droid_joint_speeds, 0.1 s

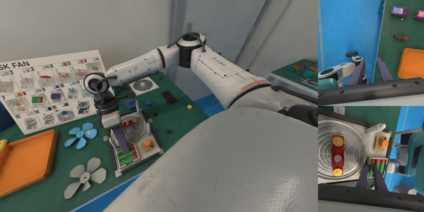R joints 96 28 -103 99 -61 82 -9, 347 -70 30, -41 11 -91, -87 24 42, 17. L joints 107 80 -87 130 105 -103 -38, 316 327 135, 0 0 -100, 100 1 0, 40. Torso joints 275. Base. Head -42 46. Camera 130 -54 445, 52 -46 -72, -67 -74 0

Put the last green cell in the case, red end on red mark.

[0.00, 0.00, 0.00, -0.01, 0.00, 0.00, -0.01, 0.75, 0.00, -0.01, 0.00, -0.01, 0.00, 0.00, 0.00, 0.69, 0.000, 0.000, 0.000, 0.00, 0.00, 0.00]
